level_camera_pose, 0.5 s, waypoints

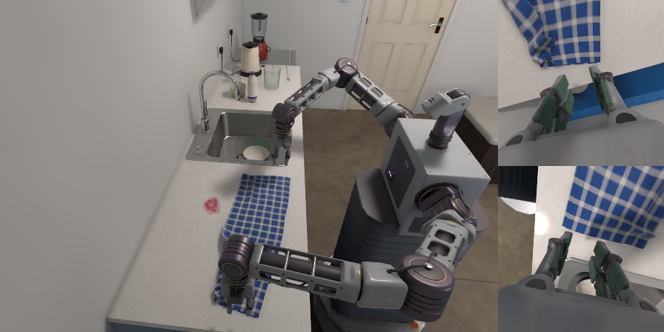R 140 835 1062, 0 100 0, -99 0 12, 41. L -28 836 406, 0 100 0, 99 0 -12, 40. Camera 1844, 0 64 77, 100 0 0
R535709516500600500401500512041 L493709351500600500599500488040

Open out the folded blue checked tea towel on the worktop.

R535715510500600500401500513036 L496715357501600500597499477036
